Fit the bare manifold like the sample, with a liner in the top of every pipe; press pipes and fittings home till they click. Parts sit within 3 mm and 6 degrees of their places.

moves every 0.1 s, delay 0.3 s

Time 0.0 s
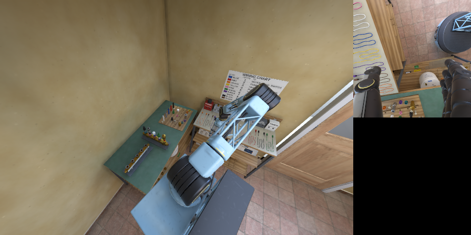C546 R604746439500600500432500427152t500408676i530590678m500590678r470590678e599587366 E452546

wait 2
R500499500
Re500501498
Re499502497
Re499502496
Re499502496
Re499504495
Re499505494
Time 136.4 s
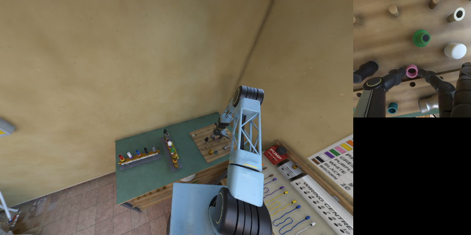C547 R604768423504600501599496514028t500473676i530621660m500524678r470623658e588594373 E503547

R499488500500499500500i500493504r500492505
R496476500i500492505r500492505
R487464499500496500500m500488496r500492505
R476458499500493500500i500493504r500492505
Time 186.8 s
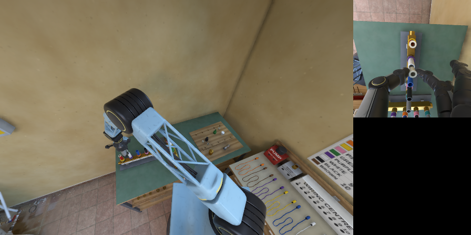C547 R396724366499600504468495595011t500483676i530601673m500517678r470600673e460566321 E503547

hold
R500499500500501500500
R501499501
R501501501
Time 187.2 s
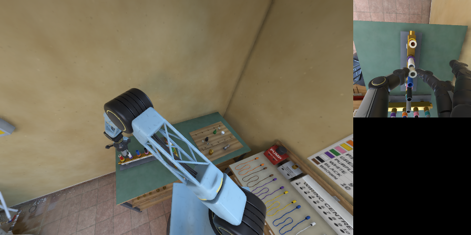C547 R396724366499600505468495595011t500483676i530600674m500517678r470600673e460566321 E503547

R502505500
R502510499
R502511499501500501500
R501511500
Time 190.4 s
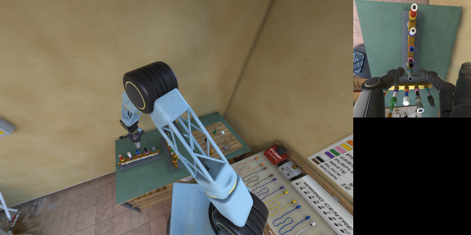C547 R427706375498600506469494595036t500469676i530621660m500528678r470625657e480546323 E503547

R566501519
R566503519
R567504520i500503497
R567506520
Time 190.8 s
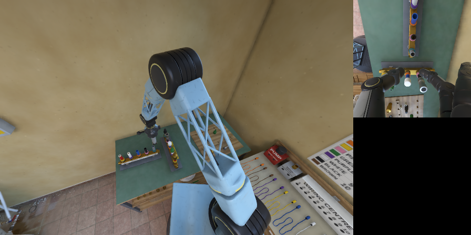C547 R455704383498600505469494595036t500469676i530620661m500528678r470625657e497538329 E503547

R566507519i500503497
R565508519i500503497
R565509519i500503497
R565511519500500499500
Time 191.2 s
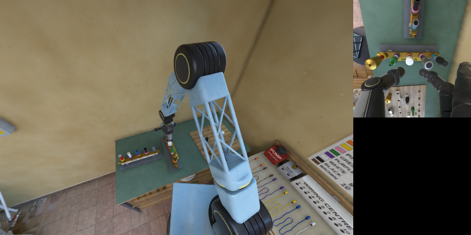C547 R484706391498600505469495595036t500469676i530618663m500528678r470625657e513536336 E503547

R565513519i500505496
R564516519
R564519519
R562523518i500505496
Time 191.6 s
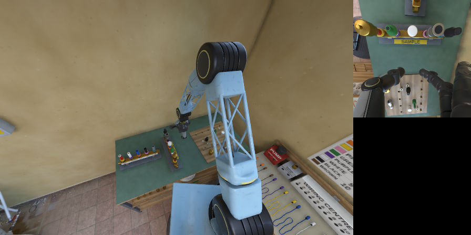C547 R511710399498600505468495595036t500469676i530616665m500528678r470625657e530538344 E503547

R560527518i500505496
R557532517
R554538516
R548545514
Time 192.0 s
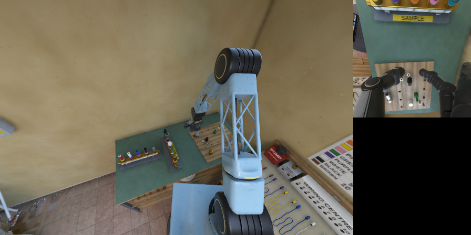C547 R538719407498600504468495595036t500469676i530622660m500528678r470625657e548545352 E503547

R540551511i500502498
R527551508500500499500
R516546505
R507535502i500503497
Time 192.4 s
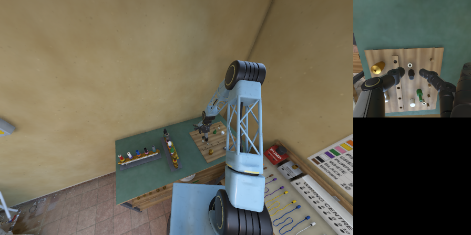C547 R560737413498600504469496595036t500470676i530623659m500528678r470625657e565559362 E503547

R502524500
R499511500
hold
R499500500
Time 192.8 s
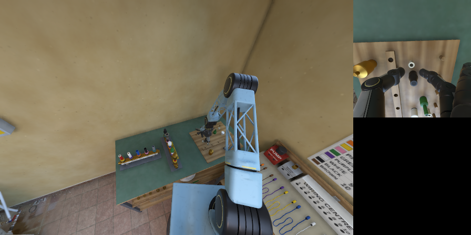C547 R567755415499600503469496595035t500470676i530623659m500528678r470625657e571576370 E503547

hold
hold
hold
R500511499t500502500i500502498m500498500
R500522499t500505500m500495500
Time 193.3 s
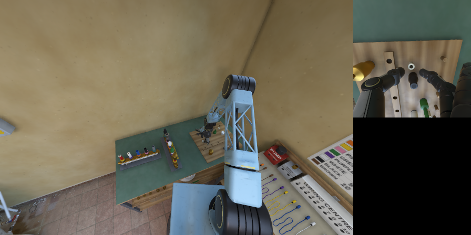C547 R567757415499600504469496595035t500470676i530622659m500528678r470625657e570578372 E503547

R500526499t500505500
R500520501t500505500m500495500
R500511500t500505500m500495500
Rt500505500m500495500
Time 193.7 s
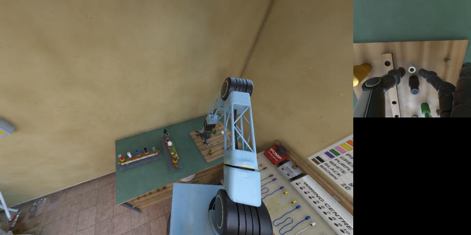C547 R567763415499600504469496595030t500472676i530622660m500525678r470625657e570582373 E503547

Rt500505500m500495500
Rt500505500m500495500
Rt500505500m500495500
Rt500505500m500495500
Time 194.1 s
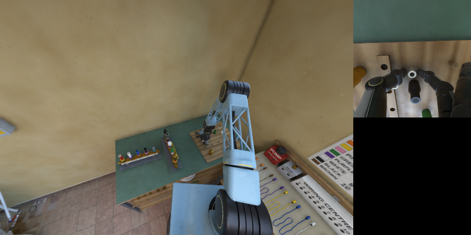C547 R567767415499600504469496595019t500478676i530621660m500520678r470625657e570587375 E503547

Rt500502499m500497498
Rt500504498i500499500m500492496r500497503
Ri500496504r500492506
Rt500505498i500494505m500492497r500491507
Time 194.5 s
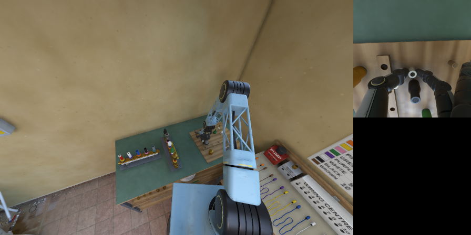C547 R567767415499600504469496595012t500481676i530621660m500517679r470625657e570587375 E503547

R500498500i500495504r500492506
R500488500i500495503r500492506
R499475499i500496503r500492505
R495461496r500492505
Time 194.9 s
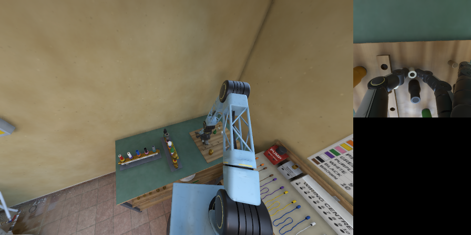C547 R567767415499600504469496595011t500481676i530616664m500516677r470617663e570587375 E503547

R490451494i500495503r500492505
R482449489i500498501r500492505
R476452485
R471456483i500497501
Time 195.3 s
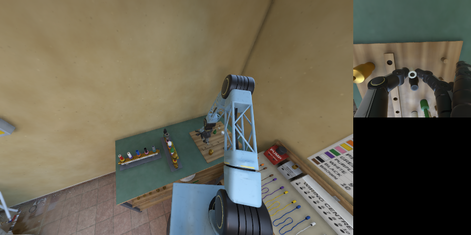C547 R565754414499600505469495595011t500481676i530612667m500516677r470608669e569578372 E503547

R466460481
R462465479i500495503
R460469478i500494503r500499500
R457472478
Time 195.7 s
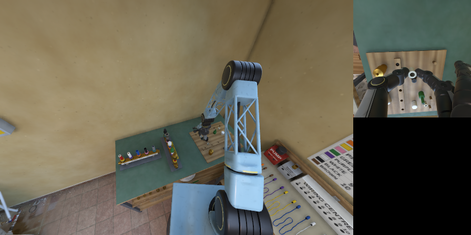C547 R555734408499600505469495595011t500481676i530607670m500516677r470601674e562559362 E503547

R454475478
R452478479
R451480480
R451483480
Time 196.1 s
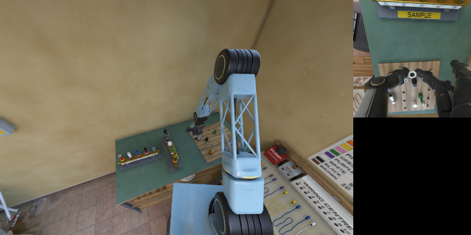C547 R537721399499600505469495595011t500481676i530601673m500516677r470600674e548545353 E503547

R450484480e472487482
R449486481e472489482
R449487482e469492481
R447488483500500501500e468494481
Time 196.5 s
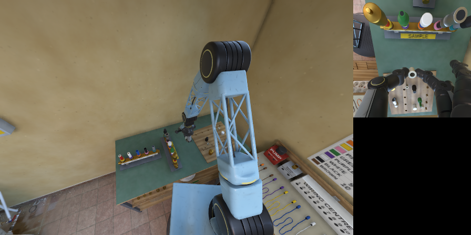C547 R516713390499600504469496595011t500481676i530600673m500516677r470600674e533537344 E503547

R446489484e469495482
R447491486
R446492487
R445493487
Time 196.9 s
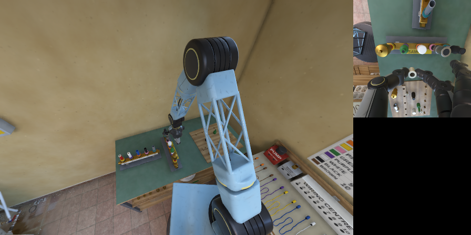C547 R493707382499600505469495595011t500481676i530600673m500516677r470600674e520533336 E503547

R445493488
R446495489
R446497491
R445499492
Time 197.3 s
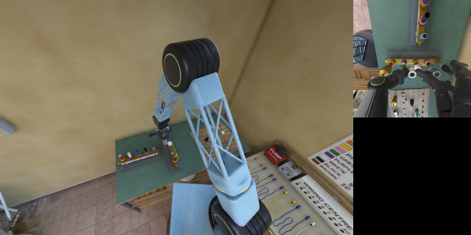C547 R470704377499600505469495595011t500482676i530600673m500516677r470600674e506533329 E503547

R444501493
R444504494
R445509495
R447516496
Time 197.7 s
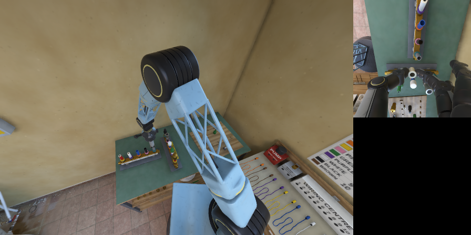C547 R446703373499600504469495595011t500482676i530600673m500516677r470600674e493536323 E503547

R451522497
R461530499
R472534500500500501500
R486531500
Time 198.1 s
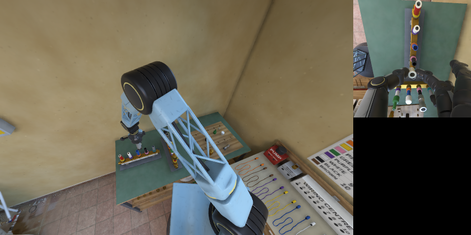C547 R423708371499600504469496595011t500482676i530600673m500516677r470600674e479545322 E503547

R495522500
R500511500
hold
hold
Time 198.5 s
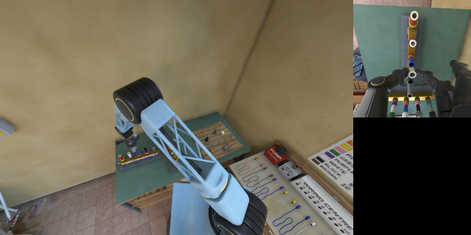C547 R413721371500600504469496595011t500482676i530600673m500516677r470600674e469558324 E503547

R501500500
hold
hold
hold
